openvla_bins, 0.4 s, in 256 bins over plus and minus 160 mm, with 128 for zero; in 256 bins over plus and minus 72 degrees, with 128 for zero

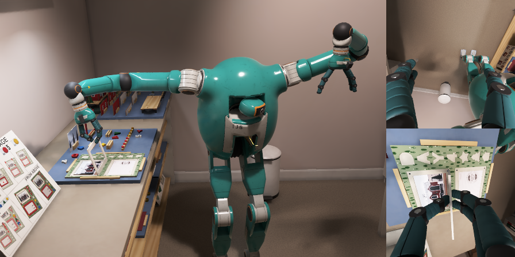R -432 50 1607, 31 90 32, 95 -28 -13, 0, tips 0 -8 145, 12 8 146, -12 8 146. L 601 -165 1531, 3 93 35, -99 8 -11, 126, tips 0 75 145, 12 -74 147, -12 -74 147. Base. Camera 745, -3 -93 -35

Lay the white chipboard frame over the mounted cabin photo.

128 128 128 128 128 128 26 128 111 133 128 143 131 128 143 131 128 128 128 128 128 128 255 128 128 128 128 128 128 128 128 128 128 128 128
